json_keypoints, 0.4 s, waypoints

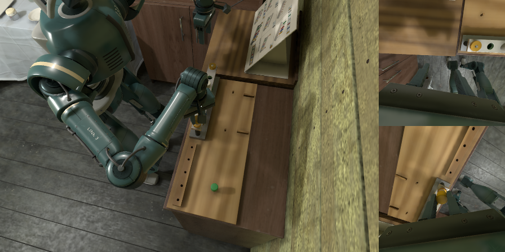R 413 -127 167, 0 -1 -100, -78 -62 0, 24. L 356 268 180, 0 0 -100, -19 -98 0, 60. Base. Camera 543 -555 917, -18 46 -87, 97 24 -7
{"right": {"points": [413.3, -126.2, 286.7, 430.6, -113.1, 166.6, 396.0, -140.7, 166.8]}, "left": {"points": [355.6, 267.8, 300.3, 348.2, 228.7, 180.2, 363.3, 307.4, 180.4]}, "base": [0.0, 0.0, 0.000]}

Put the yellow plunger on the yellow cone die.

{"right": {"points": [407.0, -64.7, 269.8, 414.9, -58.4, 149.8, 399.0, -70.5, 149.8]}, "left": {"points": [355.8, 267.9, 300.5, 348.4, 228.8, 180.4, 363.5, 307.5, 180.6]}, "base": [-0.1, 0.0, 0.000]}
